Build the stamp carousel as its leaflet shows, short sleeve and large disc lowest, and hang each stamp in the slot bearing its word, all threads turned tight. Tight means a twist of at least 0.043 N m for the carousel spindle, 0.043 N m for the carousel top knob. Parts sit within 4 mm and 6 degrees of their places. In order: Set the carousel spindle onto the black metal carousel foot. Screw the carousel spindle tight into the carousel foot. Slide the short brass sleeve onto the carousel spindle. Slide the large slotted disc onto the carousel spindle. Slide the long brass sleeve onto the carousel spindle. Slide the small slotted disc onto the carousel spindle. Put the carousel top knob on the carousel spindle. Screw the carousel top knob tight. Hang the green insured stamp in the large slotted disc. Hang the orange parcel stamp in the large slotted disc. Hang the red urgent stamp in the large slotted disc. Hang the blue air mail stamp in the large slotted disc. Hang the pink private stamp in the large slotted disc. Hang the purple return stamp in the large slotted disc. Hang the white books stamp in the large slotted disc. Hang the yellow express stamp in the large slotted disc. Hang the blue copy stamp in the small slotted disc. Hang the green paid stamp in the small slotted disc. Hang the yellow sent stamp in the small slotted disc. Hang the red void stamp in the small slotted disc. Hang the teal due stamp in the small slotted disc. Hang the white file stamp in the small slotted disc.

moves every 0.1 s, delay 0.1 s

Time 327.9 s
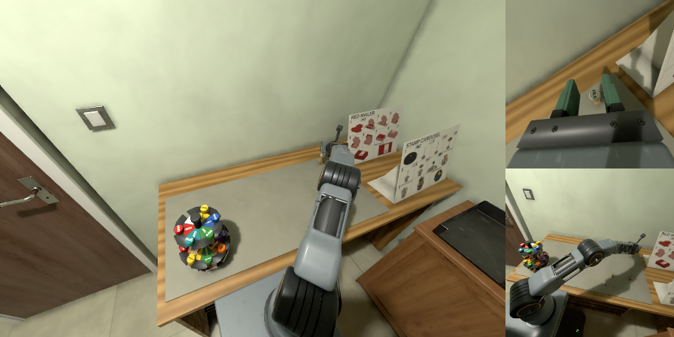C542 R601638453510547588599501488038e560588337

R500506500e499510499
hold
hold
hold
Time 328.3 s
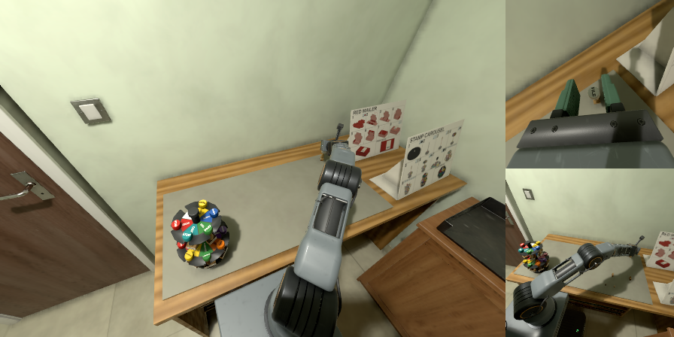C542 R601636453510547588599500488038e560587337

hold
R501506503500497500500
R501513507499494499500
R501519508499494499500
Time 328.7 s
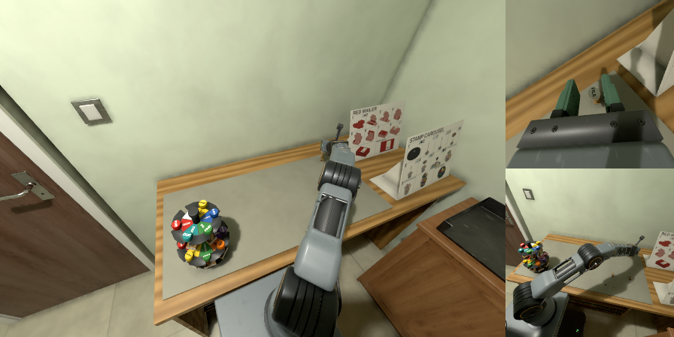C542 R601637454509547588600500490038e561589337

R501520506500496500500
R501516504
R500511502500499500500
R499505501
